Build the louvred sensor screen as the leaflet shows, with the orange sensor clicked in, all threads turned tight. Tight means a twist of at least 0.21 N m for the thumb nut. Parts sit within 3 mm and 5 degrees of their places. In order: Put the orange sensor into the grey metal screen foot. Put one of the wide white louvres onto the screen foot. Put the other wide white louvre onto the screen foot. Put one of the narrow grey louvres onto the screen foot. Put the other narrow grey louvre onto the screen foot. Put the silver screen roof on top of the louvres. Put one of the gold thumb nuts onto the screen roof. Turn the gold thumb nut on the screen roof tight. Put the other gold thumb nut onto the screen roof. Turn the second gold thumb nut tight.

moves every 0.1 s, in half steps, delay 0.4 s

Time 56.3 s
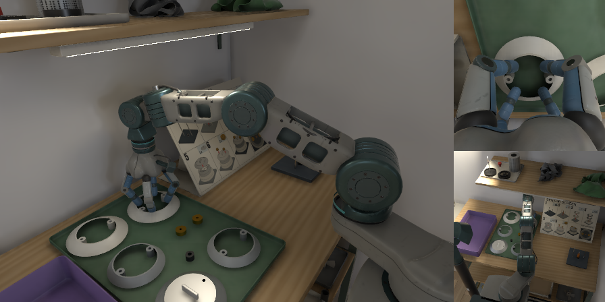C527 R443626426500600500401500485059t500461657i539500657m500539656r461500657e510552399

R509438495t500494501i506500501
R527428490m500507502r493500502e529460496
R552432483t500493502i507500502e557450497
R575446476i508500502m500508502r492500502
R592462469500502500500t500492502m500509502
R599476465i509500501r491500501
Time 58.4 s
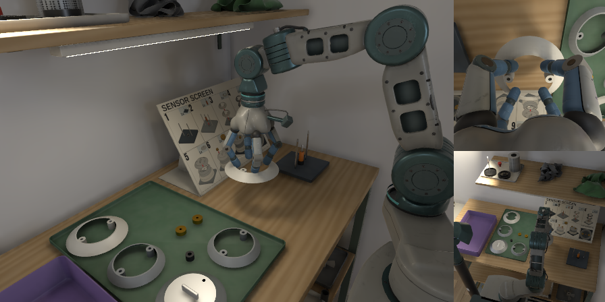C527 R517598433500600500401500487060t500460657i539500657m500539657r460500657e578517395

R574492579500502500500t500484502i518500502m500519502r483500502
R572496580
R569498579502502499500i519500503m500520503r482500502
R567500575t500483503i520500503m500521503
R563500568r481500502
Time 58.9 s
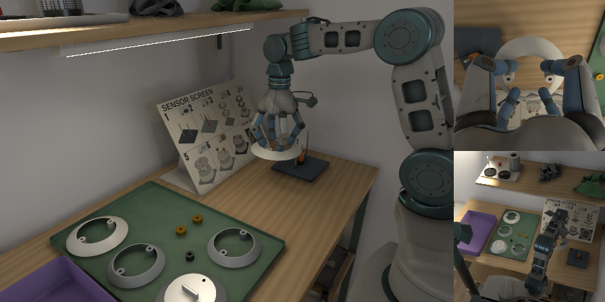C527 R537593454500600500401500487060t500460657i539500657m500539657r460500657e585519401

R555500561t500482502i521500502m500522502r480500502
R545500551
R531500533t500481502i522500502m500523502r479500502
R515500515
Rt500480502i523500502m500524502r478500502
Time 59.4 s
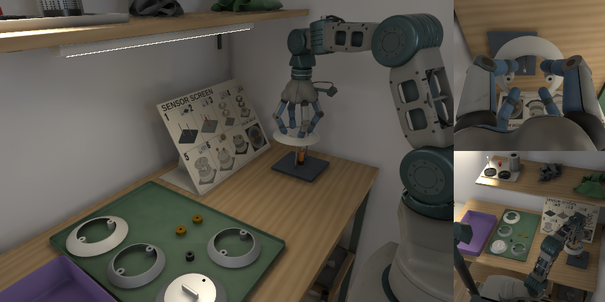C527 R553593472500600500401500488060t500460657i539500657m500539657r460500657e587522409

Rm500525502
Ri524500502r477500502
Rt500479502m500526502
Ri525500502r476500502
R497498499t500478502i525500501m500527502
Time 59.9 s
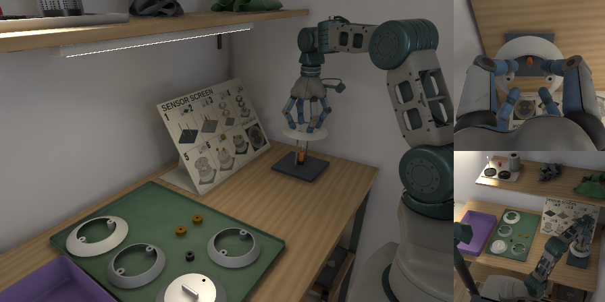C527 R560593480500600500401500488060t500460657i540500657m500539657r460500657e589524413

Ri526500501r475500502
Rt500477501m500528501
Ri527500501m500529501r474500502
hold
Rt500476501i528500501m500530501r473500501
R500504500
R500508500t500475502i529500501m500531501r472500501
R500510500m500532501e505508504
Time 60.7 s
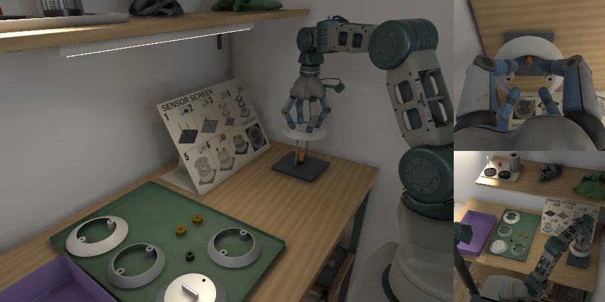C527 R560593480500600500401500488060t500460657i540500657m500539657r460500657e588524413

R500512500t500474502i530500501r471500502
R500516500m500533501
R498522501i531500501r470500502
R500536500t500473502i532500501m500534500
R502548499r469500501
R502564499t500472502i533500501m500535500
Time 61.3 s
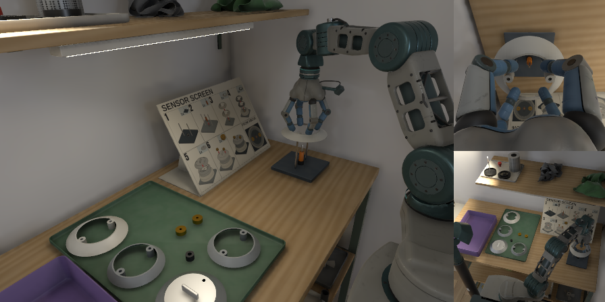C527 R560595480500600501401500488060t500460657i540500657m500539657r460500657e589525414

R500576500m500536501r468500501
R500576500t500471502i534500501
R502568499m500537500r467500501
R502552499i535500501
R500536500500502500500t500470502m500538500r466500501
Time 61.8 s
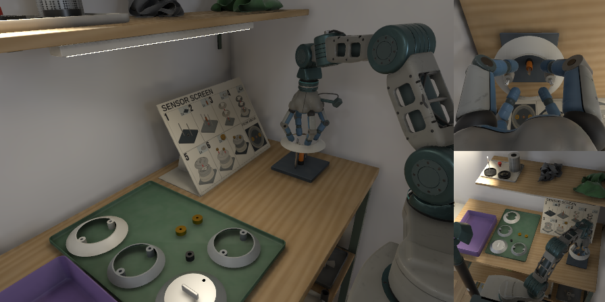C527 R560608480500600500401500488060t500460657i540500657m500539657r460500657e589527416

R500518500i536500501
R502506499t500469502m500539500r465500501
Ri537500501m500540500
Rt500468502r464500501
Rt500490503i514500503m500516503r487500503
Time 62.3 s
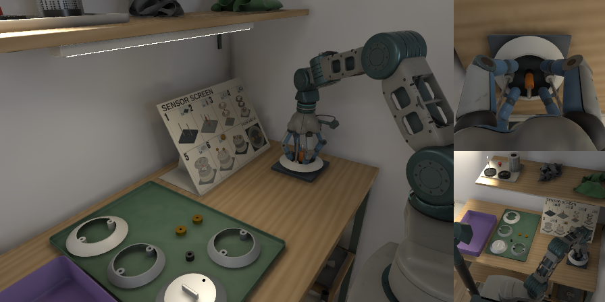C527 R560622480500600500401500489060t500460657i540500657m500539657r460500657e588530419

Rt500507501i494500502m500495502r506500502
Rt500510500i490500501m500491501r510500501
Rt500507498i491500498m500492498r509500498
Rt500520492i472500488m500472488r528500488
Rt500528486i459500476m500459477r541500476
Rt500500501i498500500m500499501r502500500
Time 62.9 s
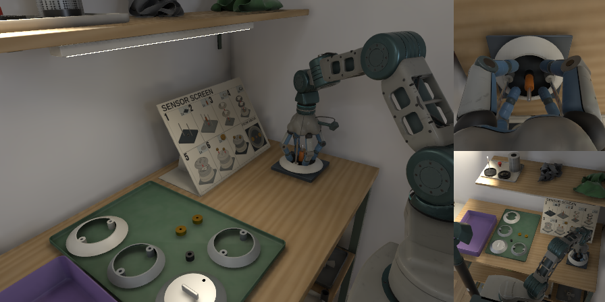C527 R560623480500600500401500489057t500462659i538500658m500539658r462500659e587530419

Rt500499501i494500498m500494498r507500497
Rt500495503i500500501m500500501r501500500
Rt500492504i514500506m500513506r486500506
Ri517500507m500516507r483500507
hold
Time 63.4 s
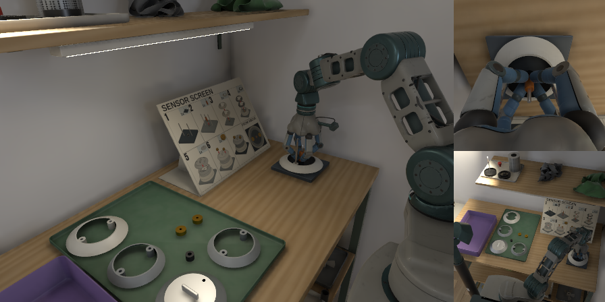C527 R560623480500600500401500489017t500481653i516500651m500517652r483500652e587530419

Ri504500502m500504501r496500502
R497494499m500499500r502500500
R497470499i498500499m500498499r503500499
R500440500m500498499
R500418500
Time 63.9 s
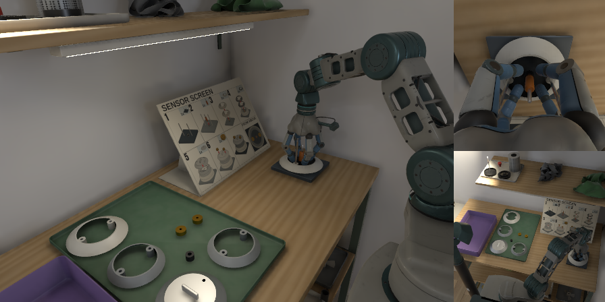C527 R560623480500600500401500489040t500472657i530500658m500531658r468500658e588530419

R500410500
R497418499e505490488
R494432497
R478452489
R461470482
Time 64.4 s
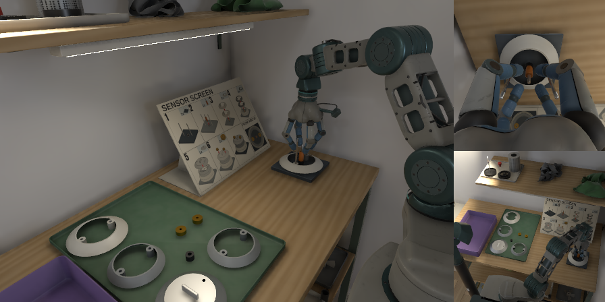C527 R560609480500600501401500489038t500472657i528500657m500529657r471500658e588527416

R443486474
R432494466
R418504460501498502500
R408512454504498503500
R407524448510498506500
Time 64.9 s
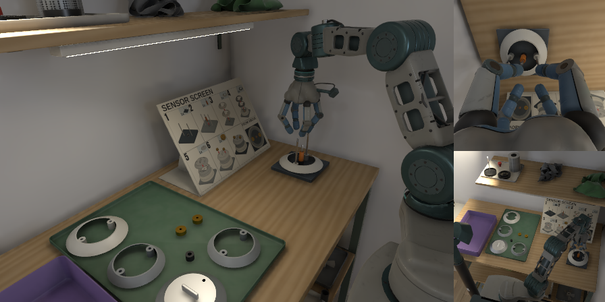C527 R552595476500600500401500489038t500472657i528500657m500529657r471500658e586524412

R409532444516498509500
R413530442522500516500
R411524443526500518500
R410518441526498523500
R409514440527498524500e500496457
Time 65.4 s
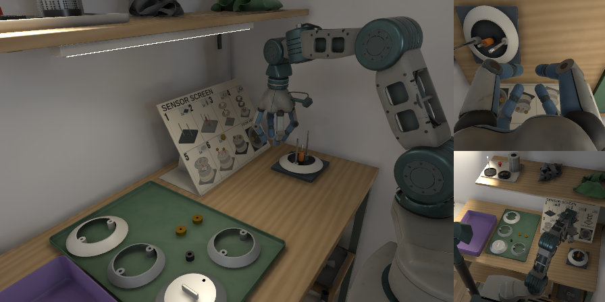C527 R529600464496600507401497488038t500472657i528500657m500529657r471500658e578522406

R410510441525498525500
R412510440521496527500
R407512441518496529500
R408510442516496530500
R408510442512496527500
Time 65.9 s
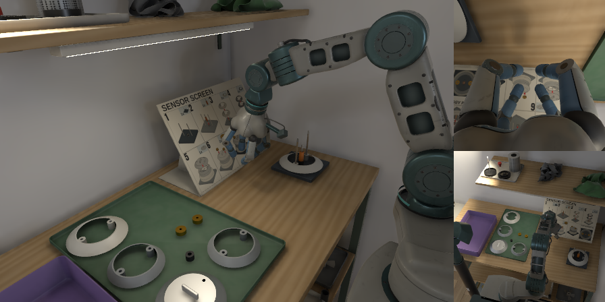C527 R506605451479594528403483485038t500472657i528500657m500529657r471500657e577519396

R408510442505496522500
R407510445494496510500
R406508446486494499500
R404508447479494491500
R403508445477496487500
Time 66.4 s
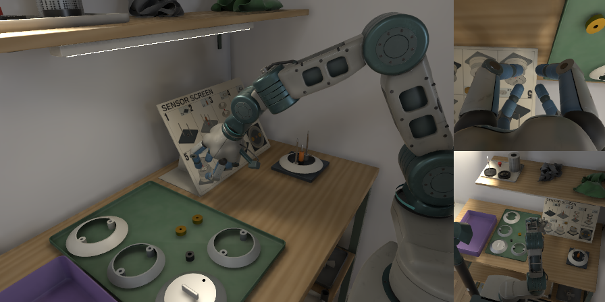C527 R479607434455580539411461478038t500472657i528500657m500529657r471500657e568520388

R405508444479496482500e400540503
R405510444480496479500
R404510447479498477500
R404508447481498476500
R403510445485498476500
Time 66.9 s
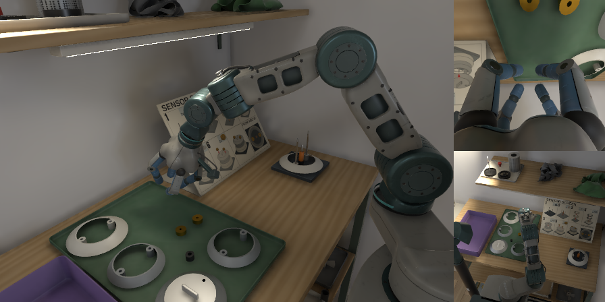C527 R454610419462589523408465481038t500472657i528500657m500529657r471500657e545527389

R405512444488498477500
R409518449490500481500
R420524456493500483500
R441532466496500488500
R460536476498500492500
